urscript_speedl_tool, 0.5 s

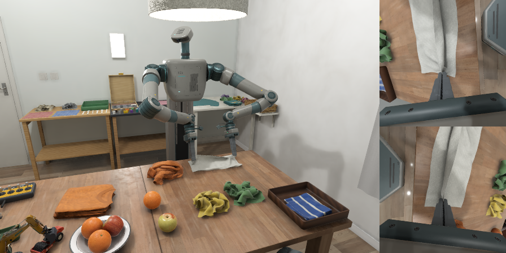R 26 674 1364, 13 90 -43, 26 -45 -86, 2. L 304 673 1436, 13 90 -43, -26 45 86, 2. Base. Camera 712, 0 32 95, 100 0 0

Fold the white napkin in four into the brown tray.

speedl(in_tool([0.002, -0.024, 0.010, -0.04, 0.01, 0.00]), a=5) # right
rq_move(255) # right
speedl(in_tool([-0.002, 0.025, 0.011, 0.04, -0.01, 0.00]), a=5) # left
rq_move(255) # left
set_base([0.000, 0.000, 0.000])
